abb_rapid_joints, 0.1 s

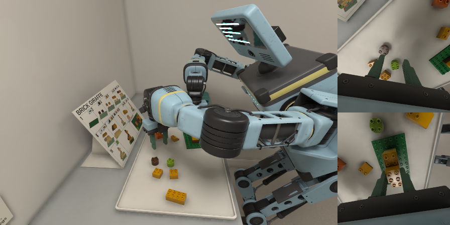R joints 143 14 -102 106 -73 78 -12, 431 2 88, 0 1 -100, -98 -18 0, 30. L joints 136 32 -99 88 101 -88 5, 573 171 93, 0 -1 -100, -76 -65 1, 44. Torso joints 312. Base. Camera 441 766 531, 13 -89 -44, -99 -12 -5
T_ROB_R: MoveAbsJ [142.9,13.6,-102.2,105.6,-73.3,77.7,-12.2], vmax, fine, tool0;
T_ROB_R: g_MoveTo 30.4;
T_ROB_L: MoveAbsJ [136.0,32.3,-99.4,87.7,101.2,-87.7,5.2], vmax, fine, tool0;
T_ROB_L: g_MoveTo 44.4;
Set_torso [311.7];
Set_base [0.0,0.0,0.0];

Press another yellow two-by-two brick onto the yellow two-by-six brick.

T_ROB_R: MoveAbsJ [143.0,13.2,-103.9,105.7,-73.6,75.9,-12.3], vmax, fine, tool0;
T_ROB_R: g_MoveTo 19.7;
T_ROB_L: MoveAbsJ [136.0,32.2,-99.4,87.4,101.3,-87.8,5.0], vmax, fine, tool0;
Set_torso [310.6];
Set_base [-0.1,-0.1,0.0];
